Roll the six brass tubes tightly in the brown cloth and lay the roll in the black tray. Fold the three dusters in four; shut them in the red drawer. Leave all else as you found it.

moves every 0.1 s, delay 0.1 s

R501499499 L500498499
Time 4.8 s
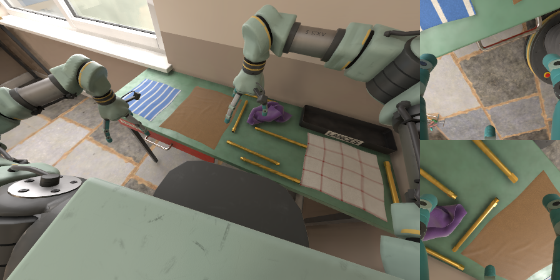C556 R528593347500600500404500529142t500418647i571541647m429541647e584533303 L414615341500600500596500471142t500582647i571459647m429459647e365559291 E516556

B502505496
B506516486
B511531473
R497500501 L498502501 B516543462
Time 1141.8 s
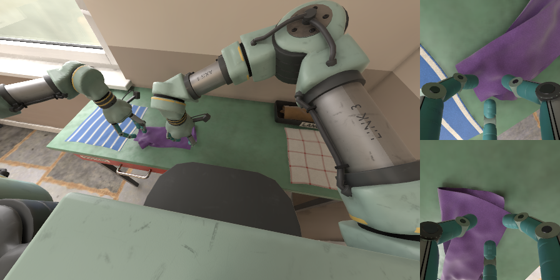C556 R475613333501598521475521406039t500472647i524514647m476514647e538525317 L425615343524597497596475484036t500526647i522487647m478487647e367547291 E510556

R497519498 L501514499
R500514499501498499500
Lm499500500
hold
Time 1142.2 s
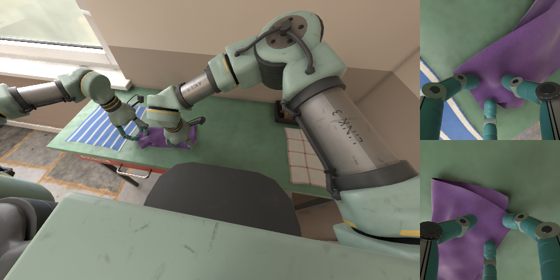C556 R473619333504597524483524404039t500472647i524514647m476514647e533528317 L426619343524597496596476483034t500526647i522488646m479488646e368548292 E510556

Li501499501m498498501
hold
R501500499t500502500i499500500m501500500 Lt500498500i500499501m500499501
Rt500505500i496498500m504498500 L500501499t500494500i497501501m503501501
R501500498 L498501499
R501500497t500505500i496498500 L497501499t500494500i497502501m504501501
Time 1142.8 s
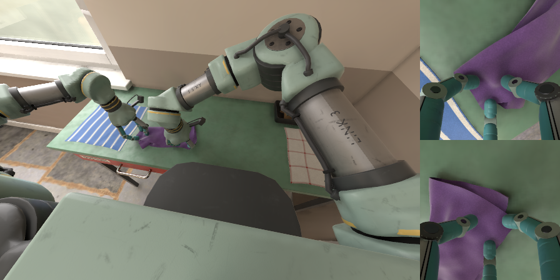C556 R473619333504597524483524404036t500474647i523513646m478512646e533528317 L426619344523597496596476483032t500524647i521488646m479489646e368548293 E510556

R500500497t500505500i496498500m503499500 L497501499t500494500i496502501m504501501
R500500497t500505500m503499501 Lt500494500i496501501m504501501
R500500497t500505500i496498501m503499501 L498501499t500494499i496501500m504501500
R501500497t500505500m504499501 Lt500494500i495501500m505501500
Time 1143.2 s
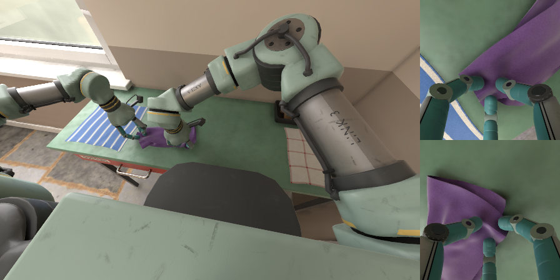C556 R473620333504597524483524404025t500480647i518510646m481510646e533528317 L425620344524597496596476483018t500516647i516492646m485493646e368548292 E510556

R501500496t500505500i496498500m504499500 L498501499t500495500i495501500m505501500
Rt500505500i495498500m505499500 Lt500495500
R501500497t500505500i495498500m505499500 L498501499t500494499i496501500m505501500
R501500497t500505500i496498500m505499500 L498501499t500494499i495501500m506501500
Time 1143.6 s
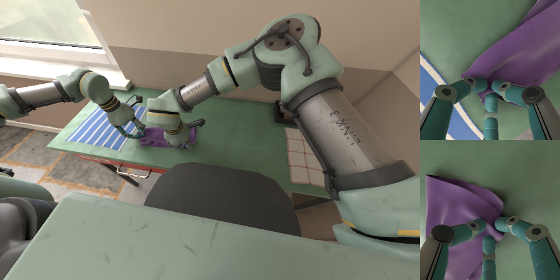C556 R473620332504597524483524404015t500486647i514508647m484507646e532528317 L424620344524597496596476483009t500511647i512495646m487495647e367548292 E510556

R501501497t500505500i495498500m506499500 Lt500493499m504500499
R501501497t500505500i495497500m507499500 L498502500t500498499i495501500m502498499
R501501497t500505500i495497500 L498502500i495501500
R501501497t500506499i494497499 Li495501500
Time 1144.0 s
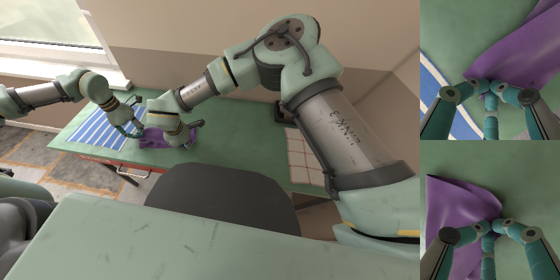C556 R473620331504597524483524404006t500492647i510506647m487504647e532528317 L424620344524597496596476483004t500509648i509497646m489496647e367548292 E510556

Rt500507499i494496499m502502499 L498501499i495501500
Rt500503499i495497499 Li494501500
Rt500512494i486492492m514494493 Li494501500
Rt500523485i473485478m527486481 Lt500497499i496500499
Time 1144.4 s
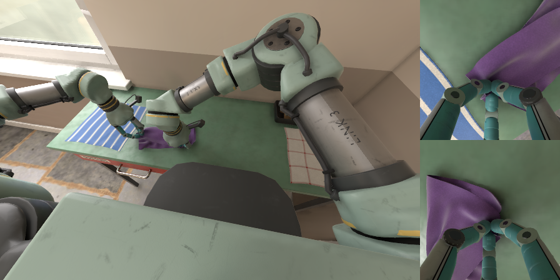C556 R473620331504597524483524404003t500493649i508505649m489505647e532528317 L423620344524597496596476483003t500509647i507499647m488496647e367548292 E510556

Rt500532476i463479464m536480468 Lt500485492i482507488m518507490
Rt500532475i463479463m535481467 Lt500475484i470514474m530514478
Rm535481468 Lt500469477i464518463m536518468
Rt500532476 L500501498i465518464
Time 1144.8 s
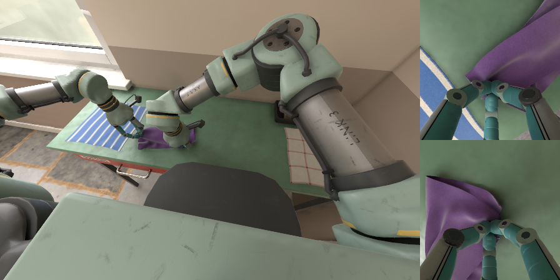C556 R473620331504597524483524404000t500494648i507503647m492504645e532528317 L423620344524597496596476483000t500508647i504499647m489497645e367548292 E510556

Ri464480464 Lt500470478m535517470
hold
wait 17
Ri463482465
hold
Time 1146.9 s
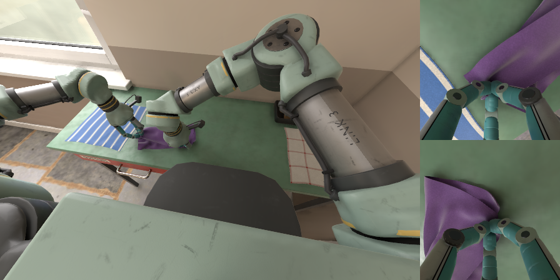C556 R473620331504597524483524404000t500494647i508501647m492504645e532528317 L423620344524597496596476483000t500508647i504499647m489497645e367548292 E510556

Rm534481469
hold
R501497499 L500499498
R501492500 L501494498
R502484501 L502486498
R503474502 L504476497
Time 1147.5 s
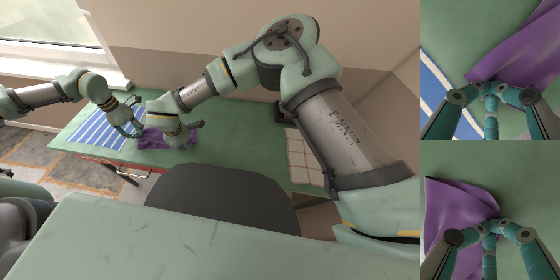C556 R473620331504597524483524404000t500494647i508501647m493503645e532528317 L423620344524597496596476483000t500508647i504499646m489497645e367548291 E510556

R504466502500500501500 L505468497500500500500
R505461501499500501500 L506463496i466519465
R505460501498500503500 L506461496
R506460501497500504500 L506461496
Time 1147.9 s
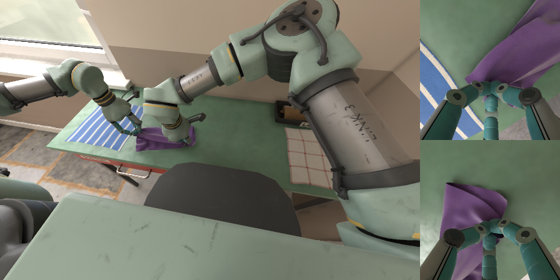C556 R474611331503597524483524404000t500495647i508501647m493503645e535522316 L424612343524597496596476483000t500508647i504499646m490496645e367546291 E510556

R507460501496500505500 L506462496
R508460501496499505500 L506462497
R508460500495499506500 L507462497
R508460500495499506500 L506462497
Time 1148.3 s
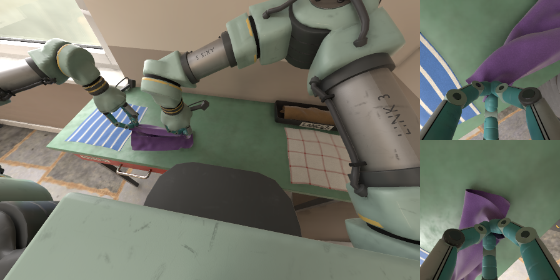C556 R475599332499598520482520404000t500495647i508501647m493503645e542516315 L426600342524597496596476483000t500508647i504499646m490496645e367543290 E510556

R507460499495500506500 L506462496e503485503
R507461499495500506500 L506463495
R507461498496500506500 L506463493
R507461495496500505500 L506464491
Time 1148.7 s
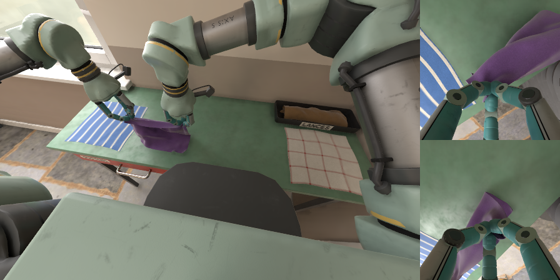C556 R480589326493599515481513403000t500495647i508501647m493503645e552513308 L430591336524597496596476483000t500508647i504499646m490496645e370541286 E510556

R507462492 L505464488
R506462488498500502500 L504465485
R505463485 L503466483
R505464483 L503466482
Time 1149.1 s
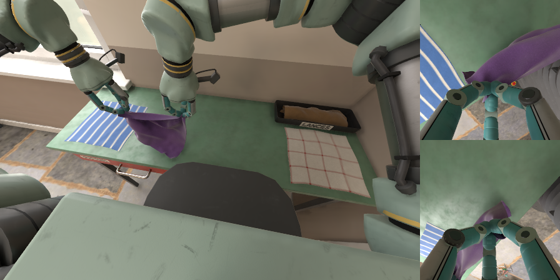C556 R482577324488599511481509402000t500495647i508501647m493503645e557508305 L432580333524597496596476483000t500508646i504499646m490496645e370538285 E510556

R504464483 L504466482
R505464483 L504466482
R504466484 L504468483
R504471486 L503472485
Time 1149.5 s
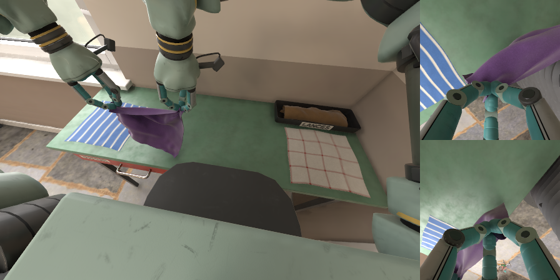C556 R480564325488599511481509402000t500495647i508501647m493503645e557499308 L430567333524597496596476483000t500508646i504499646m490496645e368532290 E510556

R503478489 L503479489
R502486493 L502487493
hold
R501497498
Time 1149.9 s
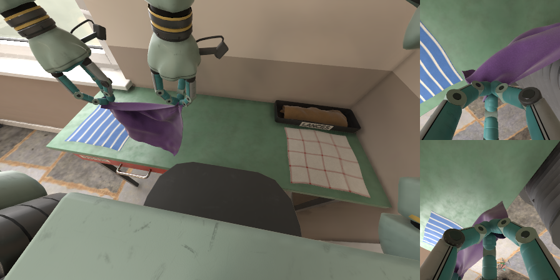C556 R481556322488599511481509402000t500495647i508501647m493503645e558494305 L430560330524597496596476483000t500508647i504499646m490496645e368530290 E510556

hold
hold
hold
hold
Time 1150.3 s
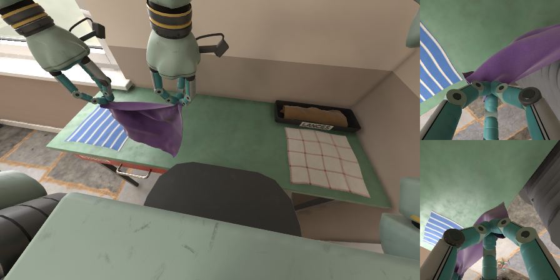C556 R481555322488599511481508402000t500495647i508501647m493503645e558494304 L431560330524597496596476483000t500508647i504499646m490496645e368530289 E510556

hold
hold
hold
hold
